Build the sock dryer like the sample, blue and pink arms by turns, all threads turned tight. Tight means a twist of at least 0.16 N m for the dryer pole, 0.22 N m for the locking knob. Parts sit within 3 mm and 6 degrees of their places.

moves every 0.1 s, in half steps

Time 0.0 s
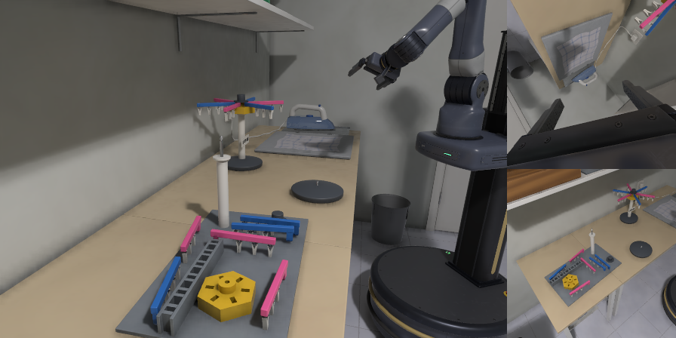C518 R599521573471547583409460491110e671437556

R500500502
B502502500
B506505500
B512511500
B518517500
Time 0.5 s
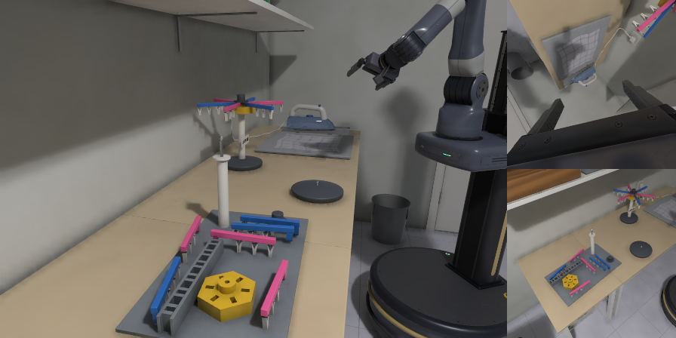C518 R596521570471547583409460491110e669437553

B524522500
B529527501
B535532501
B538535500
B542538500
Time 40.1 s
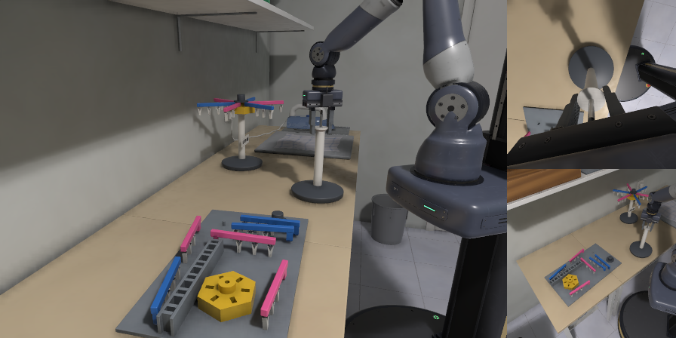C518 R550556516500600500598500518043e597440475

R500500502502612500500
R500500504500612500500
R500500502500612500500
R500500502500612498500
R500500502500612498500
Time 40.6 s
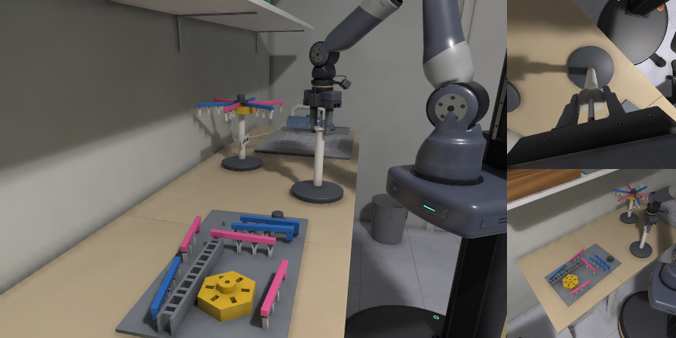C518 R550556516500600500557500418043e597440475

R500500502500612498500
R500500500500610498500
R500500500500606498500
R500500500500588500500
R500500500500564500500
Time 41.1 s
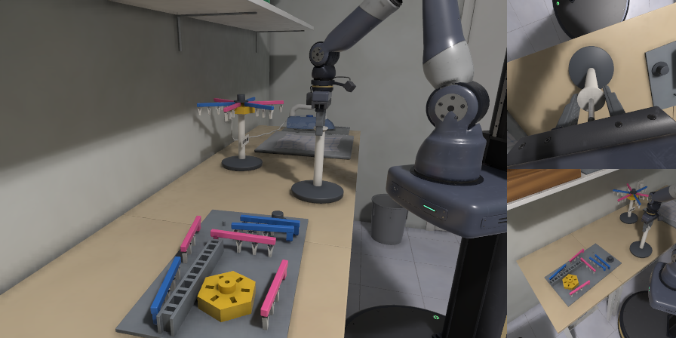C518 R550557516500600500463500407043e597440475

R500500500500532500500
R500500500500512500500
hold
hold
R500500500500476500510
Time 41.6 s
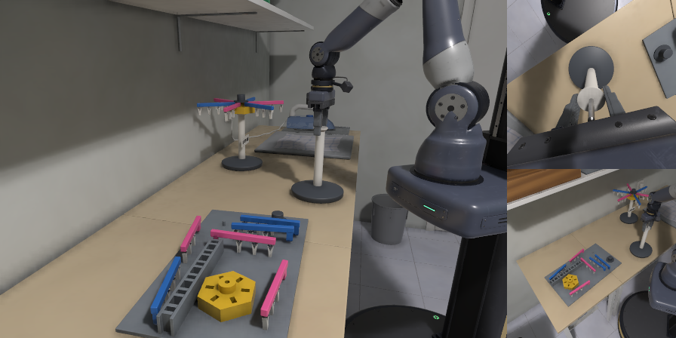C518 R550557516500600500450499414043e597440475

R500500500500450500500
R500500500500422500500
R500498498500400500500
R500498498500390500500
R502500500500390500500
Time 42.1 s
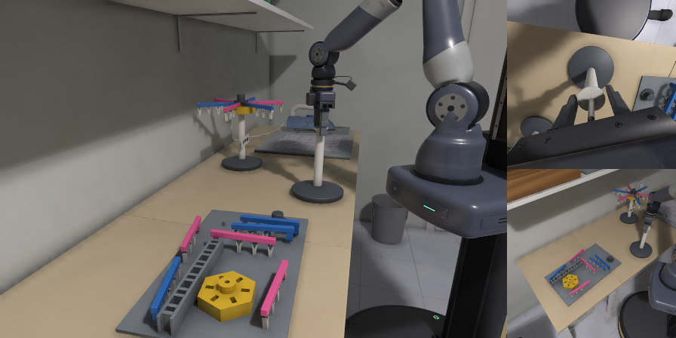C518 R550556516500600500513500401053e597440475

R502500500500390500500
R500500500500390500500
R500500500498392500500
R500500500498390500500
R500500500500392500500
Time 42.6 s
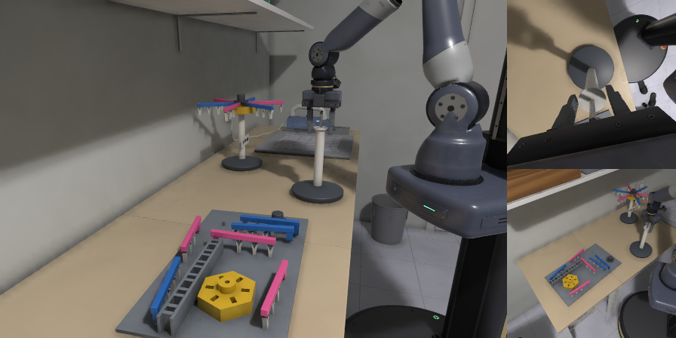C518 R550557516500600500592500461053e596440475

R500498500500390500500
R502498500500390500500
R500500500500390500500
R500500500498388500500
R500500500498390500500
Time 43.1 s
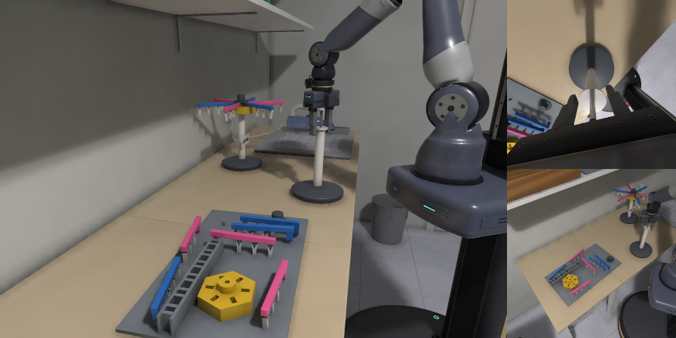C518 R550557516500600500574500568053e596440475

R502500500500392500500
R500500500500388500500
R500498500500388500500
R500500500500390500500
R500500498500390500500
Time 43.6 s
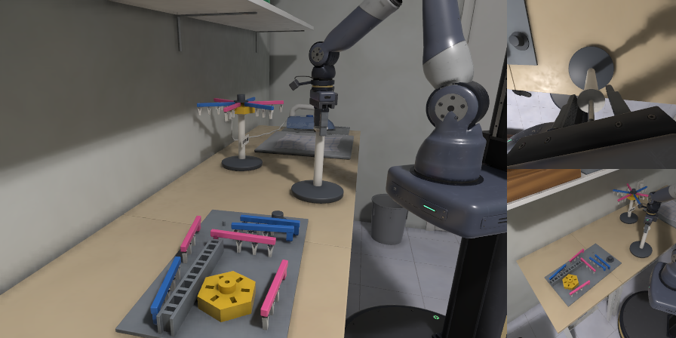C518 R550556516500600500490500599053e597440475

R500500498498390500500
R502498500498390500500
R502500500500390500500
R500500500500390502500
R500500500500390500500
